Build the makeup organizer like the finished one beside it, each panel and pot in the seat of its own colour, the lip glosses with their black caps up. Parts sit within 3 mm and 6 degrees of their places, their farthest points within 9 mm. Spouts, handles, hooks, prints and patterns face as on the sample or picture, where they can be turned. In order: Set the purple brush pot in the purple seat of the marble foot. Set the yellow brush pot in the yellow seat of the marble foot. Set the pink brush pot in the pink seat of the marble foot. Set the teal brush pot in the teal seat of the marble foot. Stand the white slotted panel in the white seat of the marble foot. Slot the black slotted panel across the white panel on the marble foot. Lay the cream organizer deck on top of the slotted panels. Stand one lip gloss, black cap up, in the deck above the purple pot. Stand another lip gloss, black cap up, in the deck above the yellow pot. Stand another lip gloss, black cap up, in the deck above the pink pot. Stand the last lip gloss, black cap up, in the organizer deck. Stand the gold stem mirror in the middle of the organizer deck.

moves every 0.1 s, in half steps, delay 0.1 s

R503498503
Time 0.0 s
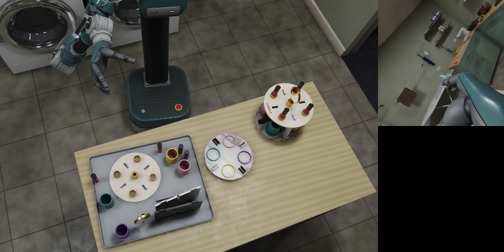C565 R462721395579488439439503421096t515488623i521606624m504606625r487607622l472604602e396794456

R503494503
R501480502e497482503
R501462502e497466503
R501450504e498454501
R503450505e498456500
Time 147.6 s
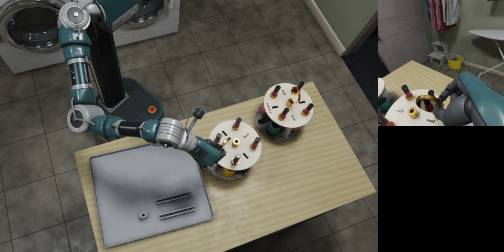C565 R548770359550576542564500423000t515538624i516556625m507545563r490543556l478542551e436765379

R552490547
R533498532498498499500
R517502518
R507502508t504515495
hold
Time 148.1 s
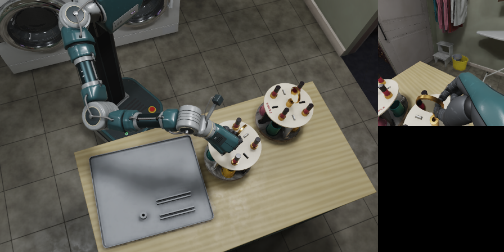C565 R559769367549576543566500425000t515538624i516556625m507545563r490543556l478542551e443764381

hold
hold
R498500504504502497500
R498500504506504494500
R496500503507506490500
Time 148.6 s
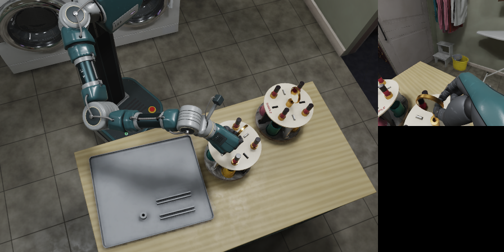C565 R559769367550574544565501424000t515538624i516556625m507545563r490543556l478542551e443765381

R496500503509508491500
R498500504509506491500
R500498504507504492500
R500500504
R498498504501502498500
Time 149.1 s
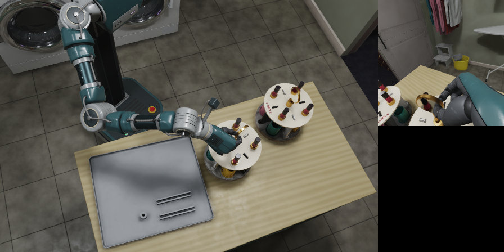C565 R559769367558567546562501421000t515538624i516556625m507545563r490543556l478542551e440768382

hold
hold
hold
R501500503
R501502503
R498506504500498500500
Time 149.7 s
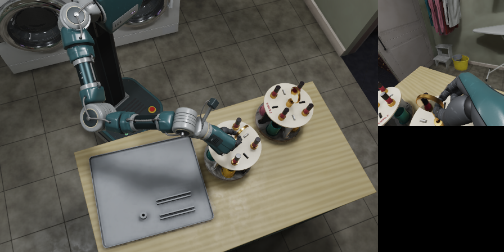C565 R559769367558567546561501421000t515538624i516556625m507545563r490543556l478542551e440768382

R498508504
R498510504
R500510504498500499500
R500510504
R499508502
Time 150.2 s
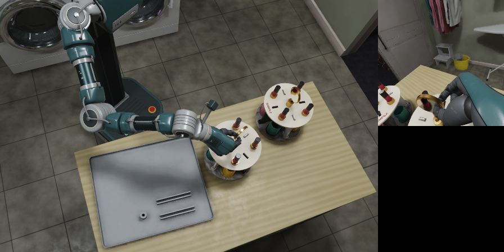C565 R559772367558567546562501421000t515538624i516556625m507545563r490543556l478542551e439770382

R499508502
R498508504
R500508504
R500510504
R501510503
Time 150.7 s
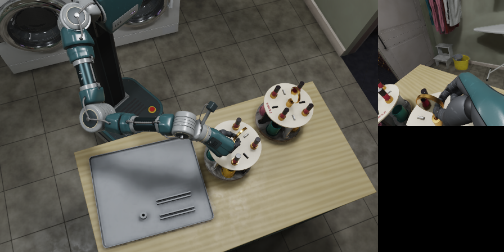C565 R558775367558567546562501421000t515538624i516556625m507545563r490543556l478542551e439771383

R501510503
R500508504
R498508504
R498508504
R499508502
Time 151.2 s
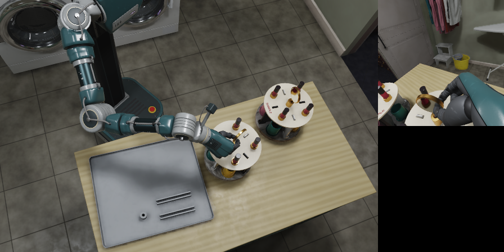C565 R558778367558567546562501421000t515538624i516556625m507545563r490543556l478542551e439772383

R500508504
R500504504
hold
hold
hold
R501500503
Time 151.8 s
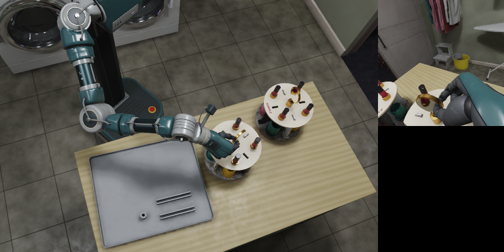C565 R558779367558567546562501421000t516538624i516556625m507545563r490543556l478542551e438773384

R501502503
hold
hold
R500500504t501508497i501492497
R501498503t499500500i500499500
